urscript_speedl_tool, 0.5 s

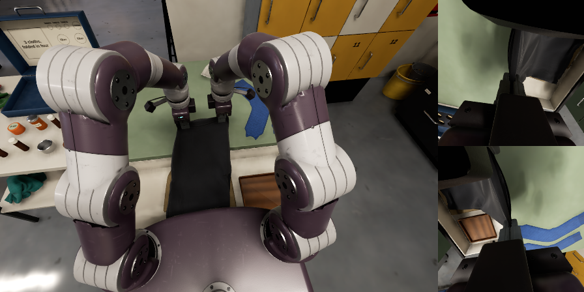R 8 557 470, -1 100 9, -14 -9 99, 5. L -122 557 443, -1 100 9, 14 9 -99, 10. Base. Head -8 58. Camera 867, 0 85 53, 100 0 0

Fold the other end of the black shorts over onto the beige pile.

speedl(in_tool([0.007, 0.066, 0.006, 0.00, 0.00, 0.00]), a=5) # right
rq_move(243) # right
speedl(in_tool([-0.007, -0.067, 0.006, 0.00, 0.00, 0.00]), a=5) # left
rq_move(239) # left
set_base([-0.068, -0.007, 0.000])
set_head([0.00, 0.00])
